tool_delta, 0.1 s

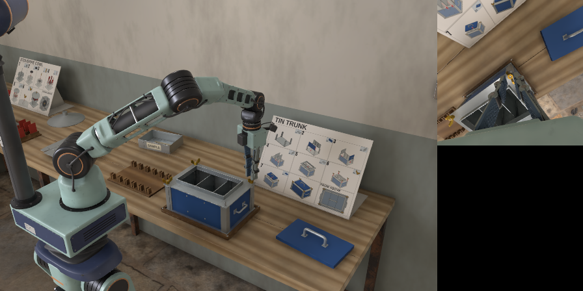R 100 801 1354, 0 100 0, 54 0 -84, 20. Base. Camera 972, -1 45 89, 100 3 0

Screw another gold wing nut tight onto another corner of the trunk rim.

R500500508500500487500 B500500500
